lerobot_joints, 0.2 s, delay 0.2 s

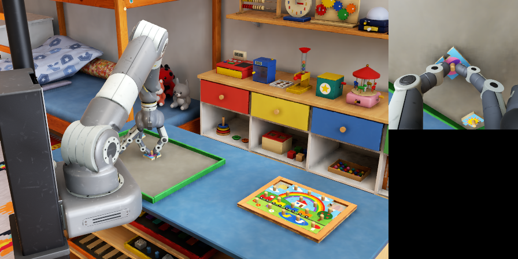R joints -40 54 28 83 -44 58 -97, 391 556 38, 0 0 -100, -93 37 0, 7, tips 0 -18 176, 30 123 159, 0 13 178, -30 123 159. Torso joints 740. Base. Camera -130 -1078 845, 37 84 -39, 91 -40 -2
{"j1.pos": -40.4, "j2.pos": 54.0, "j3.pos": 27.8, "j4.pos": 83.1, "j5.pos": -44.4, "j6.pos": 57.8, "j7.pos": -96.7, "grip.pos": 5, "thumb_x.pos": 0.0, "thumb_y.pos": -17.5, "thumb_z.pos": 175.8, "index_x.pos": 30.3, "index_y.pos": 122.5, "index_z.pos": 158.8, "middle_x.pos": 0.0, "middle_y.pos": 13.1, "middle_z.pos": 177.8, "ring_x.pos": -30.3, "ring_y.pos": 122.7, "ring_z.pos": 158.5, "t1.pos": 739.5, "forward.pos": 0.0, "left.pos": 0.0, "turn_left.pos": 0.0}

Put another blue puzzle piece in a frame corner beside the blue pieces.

{"j1.pos": -40.1, "j2.pos": 52.6, "j3.pos": 28.2, "j4.pos": 83.2, "j5.pos": -44.2, "j6.pos": 59.1, "j7.pos": -97.6, "grip.pos": 0, "thumb_x.pos": 0.0, "thumb_y.pos": -7.1, "thumb_z.pos": 171.5, "index_x.pos": 30.3, "index_y.pos": 109.3, "index_z.pos": 169.0, "middle_x.pos": 0.0, "middle_y.pos": -5.4, "middle_z.pos": 170.7, "ring_x.pos": -30.3, "ring_y.pos": 109.6, "ring_z.pos": 168.7, "t1.pos": 739.5, "forward.pos": 0.0, "left.pos": 0.0, "turn_left.pos": 0.0}
